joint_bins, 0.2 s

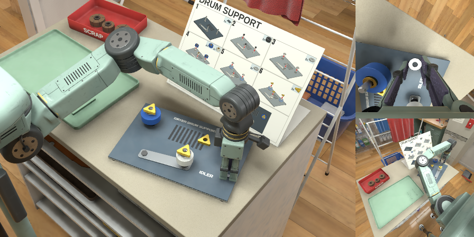R joints 9 110 88 85 70 94 -33, 554 -449 31, 0 0 -100, -88 -47 1, 29. Torso joints 579. Base. Camera -75 -801 980, 52 44 -73, 65 -76 0

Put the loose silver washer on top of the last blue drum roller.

128 129 127 127 127 129 128 0 128 128 128 128
